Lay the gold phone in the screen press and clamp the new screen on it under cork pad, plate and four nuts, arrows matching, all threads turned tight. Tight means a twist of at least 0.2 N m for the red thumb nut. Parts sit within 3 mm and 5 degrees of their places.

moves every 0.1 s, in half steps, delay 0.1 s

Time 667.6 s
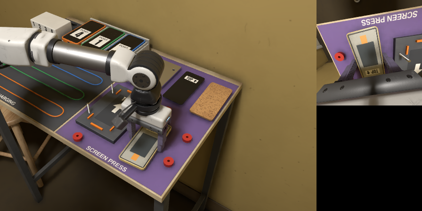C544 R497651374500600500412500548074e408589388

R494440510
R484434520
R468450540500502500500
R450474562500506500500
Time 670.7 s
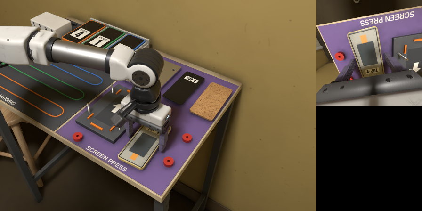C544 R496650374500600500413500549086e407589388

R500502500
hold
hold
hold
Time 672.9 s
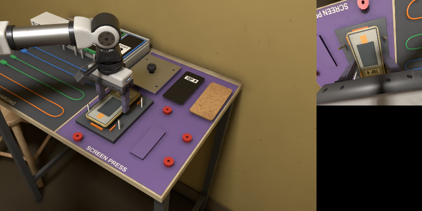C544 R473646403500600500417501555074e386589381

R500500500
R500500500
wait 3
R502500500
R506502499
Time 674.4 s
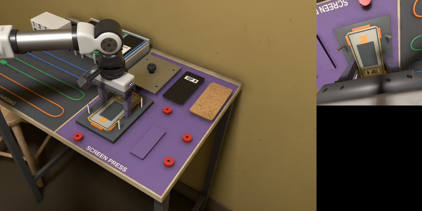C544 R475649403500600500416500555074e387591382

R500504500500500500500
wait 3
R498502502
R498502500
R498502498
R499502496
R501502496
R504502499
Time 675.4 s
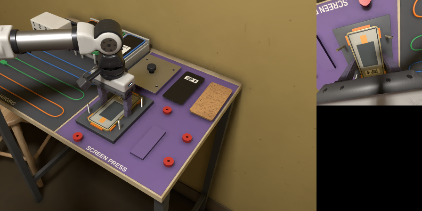C544 R474649403500600500416500555074e387590382

R504502501
R500502502
hold
hold
R500502500
R500504500
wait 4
R498504502
R497502505
R497502503
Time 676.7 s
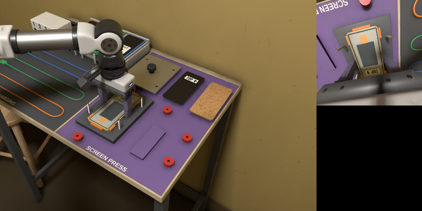C544 R475649403500600500416500555074e387591382

R495502497
R499502494
R503502493
R505502497
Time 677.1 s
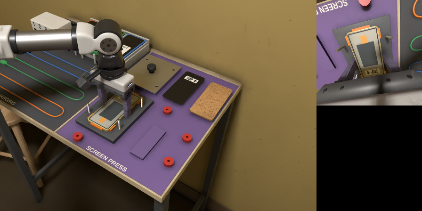C544 R474649403500600500416500555074e386590382

R506502501
R502502502
R500502502
R498502500
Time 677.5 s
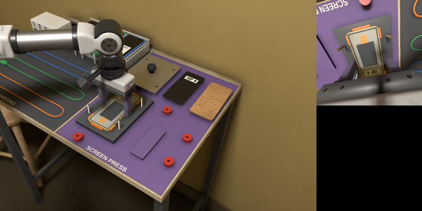C544 R475649403500600500416500555074e387590382

hold
hold
hold
R500504500
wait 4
R500500500
hold
hold
hold
R500500500500500500510
hold
hold
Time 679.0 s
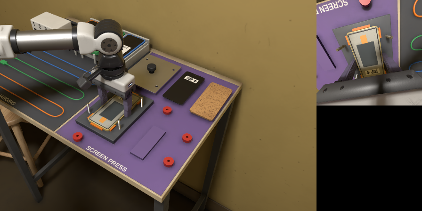C544 R475649403500600500416500555074e387590382

hold
hold
hold
R500494500
R500478500
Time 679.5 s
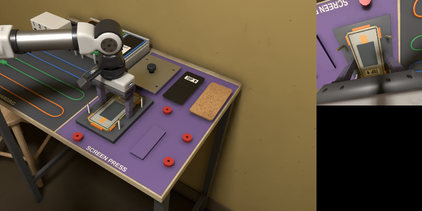C544 R475649403500600500416500555084e387590382

R504460501500500500497
R512446508
R530448516
R554466531
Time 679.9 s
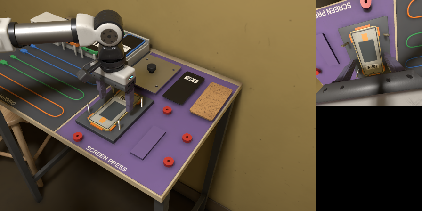C544 R476642403500600500416500555081e388587382

R574486541
R586498549
R591500550
R591502550502502500500
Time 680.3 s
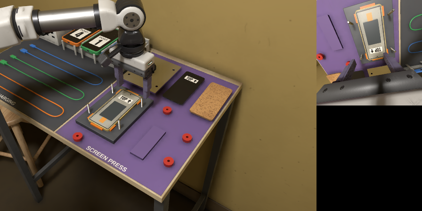C544 R489637411500600500417500555081e402584387

R591502550
R591502552
R589502552
R586502549
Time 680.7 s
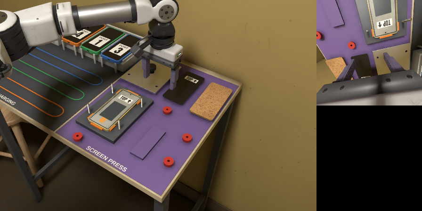C544 R506637420500600499417500556081e424584390

R575502543502502502500
R554502531
R533502519502500500500
R515500511
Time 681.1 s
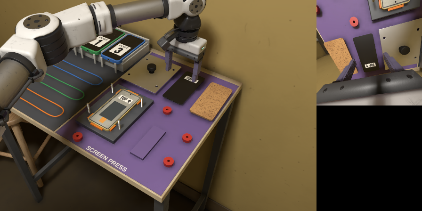C544 R523638429499600500418500557081e444584387

R505500505
R502500502
hold
hold
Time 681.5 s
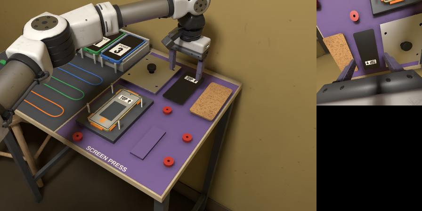C544 R525638431500600500417500556081e447584387

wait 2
R502518500
R505538497
R505554497
R502556498500502500500
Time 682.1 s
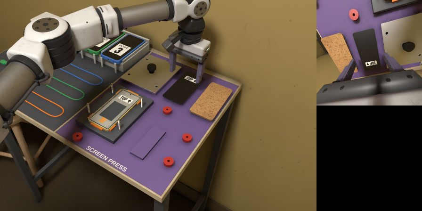C544 R526641431500600500417500556081e447586387

R500544500
R498528500500502500484
R500514500500500500500
hold
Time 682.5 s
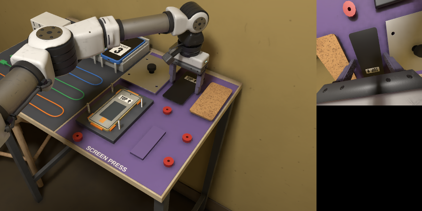C544 R526650430500600500418500557081e447591387

hold
R500500500
hold
hold
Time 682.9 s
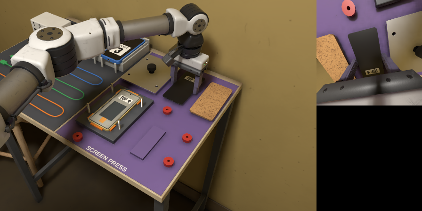C544 R526651430500600500418500557070e447591387

R500500500500500500493
R500500500500500500504
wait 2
R500482500
R498460500
R491436496
R479430488
R454448475
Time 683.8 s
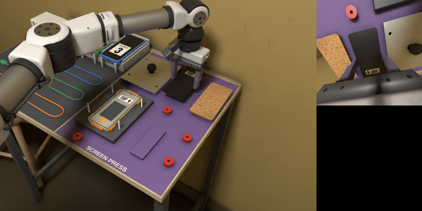C544 R526644430500600500418500557069e446587387

R431472464
R417490457498498500500
R412496452e393504505
R407500451
